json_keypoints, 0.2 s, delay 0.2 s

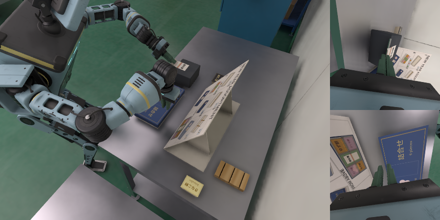R 601 -184 945, 2 1 -100, -88 48 -1, 12. L 629 132 932, 76 -41 -50, 43 -26 87, 0. Base. Camera 622 -759 1677, -3 60 -80, 100 4 0
{"right": {"points": [598.5, -185.6, 1064.9, 614.9, -191.5, 945.2, 587.0, -176.2, 944.8]}, "left": {"points": [537.5, 182.0, 991.6, 633.3, 129.7, 940.7, 624.6, 135.0, 923.1]}, "base": [0.0, 0.0, 0.000]}

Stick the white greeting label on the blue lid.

{"right": {"points": [598.5, -185.5, 1065.0, 614.8, -191.5, 945.2, 586.9, -176.1, 944.9]}, "left": {"points": [537.5, 182.0, 998.3, 633.2, 129.7, 947.1, 624.7, 134.9, 929.8]}, "base": [0.2, 0.1, 0.000]}
